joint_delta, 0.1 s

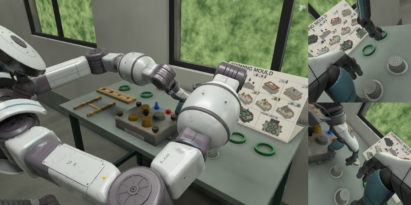R joints 136 79 -80 96 108 -74 -22, 709 -488 1036, 0 0 -100, 76 65 0, 64, tips 21 16 154, 33 100 155, 9 100 155. L joints 136 -1 -90 85 66 -76 69, 734 -329 954, -2 0 -100, -94 35 2, 64, tips 21 -16 153, 34 -100 155, 9 -101 155. Torso joints 280. Base. Camera 37 -964 1511, 56 70 -44, 78 -63 -3

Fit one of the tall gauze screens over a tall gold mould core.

R500501500503497500502501t500500500i500500500m500500500 L492498496500486507507501t500500500i500500500 B500500500
